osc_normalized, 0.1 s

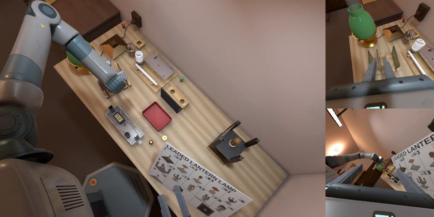R 365 -82 1094, 13 99 4, 51 -3 -86, 128. L 355 567 956, -3 64 -77, 100 4 0, 24. Base. Camera 334 -27 1927, 19 29 -94, 89 -46 3

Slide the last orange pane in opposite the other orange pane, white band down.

[0.000, 0.000, 0.000, 0.000, 0.000, 0.000, -1.00, -0.004, 0.006, -0.001, -0.003, 0.000, 0.005, 0.62, 0.000, 0.000, 0.000]
